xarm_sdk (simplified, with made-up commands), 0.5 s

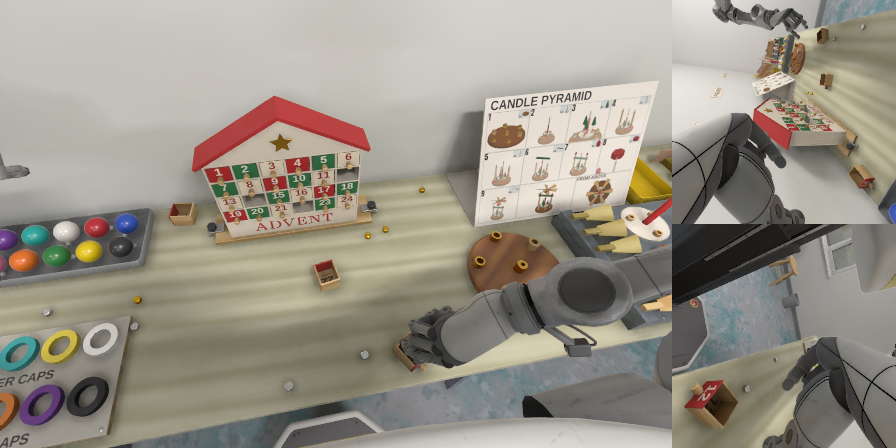R 278 -186 133, 51 26 -82, -45 89 1, 38, tips 12 13 134, 16 88 135, 7 47 80, -11 44 71. L 536 397 341, 68 -10 -72, 12 99 -3, 34, tips 13 -16 134, 16 -85 136, 7 -47 80, -11 -43 71. Base. Camera 126 -13 660, 59 -11 -80, -18 -98 0
right.set_servo_cartesian([278.0, -186.1, 133.0, 179.6, 35.0, -153.2])
right.set_gripper_position(311)
right.move_thumb(12.5, 13.3, 134.0)
right.move_index(16.2, 87.7, 135.5)
right.move_middle(7.0, 47.1, 80.5)
right.move_ring(-10.8, 43.7, 71.1)
left.set_servo_cartesian([536.2, 397.3, 340.5, -177.8, 43.7, 174.5])
left.set_gripper_position(283)
left.move_thumb(12.9, -15.7, 134.0)
left.move_index(16.0, -85.3, 135.8)
left.move_middle(7.1, -47.4, 79.9)
left.move_ring(-10.7, -43.3, 71.3)
base.move(0.0, 0.0, 0.0)

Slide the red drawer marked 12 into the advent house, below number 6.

right.set_servo_cartesian([259.5, -196.4, 107.8, 179.9, 34.1, -151.0])
right.set_gripper_position(314)
right.move_thumb(11.9, 13.1, 133.9)
right.move_index(16.2, 87.5, 135.5)
right.move_middle(7.0, 47.2, 79.7)
right.move_ring(-10.8, 43.7, 70.5)
left.set_servo_cartesian([537.1, 397.2, 340.1, -177.9, 43.6, 174.5])
left.set_gripper_position(284)
left.move_thumb(13.1, -15.4, 134.0)
left.move_middle(7.1, -47.4, 80.0)
left.move_ring(-10.3, -43.9, 71.3)
